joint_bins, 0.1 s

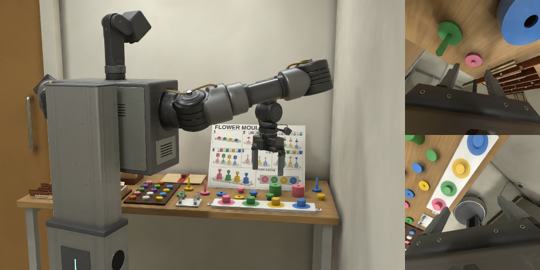R joints 117 57 -120 125 -76 8 -1, 420 -380 171, 0 0 -100, -41 -91 0, 110. L joints 101 50 -141 81 -74 8 -105, 421 593 43, -32 29 -90, -67 -74 0, 57. Torso joints 733. Base. Camera -1122 -853 574, 89 42 -17, 43 -90 -1

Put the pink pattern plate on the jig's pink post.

128 128 128 128 128 127 128 255 123 129 134 125 127 125 126 133 129 128 128 128
